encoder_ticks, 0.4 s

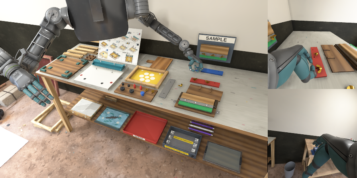R joints 44 36 -16 94 76 -71 1, 630 -201 429, 9 51 -86, 84 43 34, 96, tips 15 -12 123, 21 106 124, 4 106 125, -13 107 122. L joints -63 9 47 102 100 -22 -10, 102 613 51, 53 -24 -82, -41 -91 -1, 3, tips 18 -34 106, 18 -60 108, 6 -43 74, -10 -40 66. Torso joints 515. Base. Camera 1230 104 869, -79 3 -62, 11 99 -9
2545,2455,1867,3118,2909,1244,2054,96,15,-12,123,21,106,124,4,106,125,-13,107,122,1326,2152,2584,3205,3185,1798,1931,3,18,-34,106,18,-60,108,6,-43,74,-10,-40,66,515,0,0,2048

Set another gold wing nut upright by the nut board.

2546,2455,1867,3116,2908,1244,2053,96,15,-12,123,21,106,124,4,106,125,-13,107,122,1347,2172,2554,3194,3162,1816,1941,3,18,-34,106,18,-61,108,7,-44,74,-10,-40,66,515,0,0,2048
